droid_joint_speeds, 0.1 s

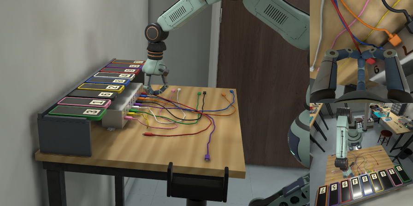R joints 16 39 78 5 49 -27, 561 -163 27, 6 0 -100, 99 14 6, 4, tips 0 -11 132, 9 4 131, -8 4 131. Torso joints 198. Base. Camera 321 1302 474, 15 -94 -31, -99 -16 1

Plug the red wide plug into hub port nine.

[0.00, -0.07, 0.01, 0.00, 0.06, 0.00, 0.88, 0.000, 0.000, 0.000, 0.000, 0.000, 0.000, 0.000, 0.000, 0.000, 0.000, 0.000, 0.000, 0.00]
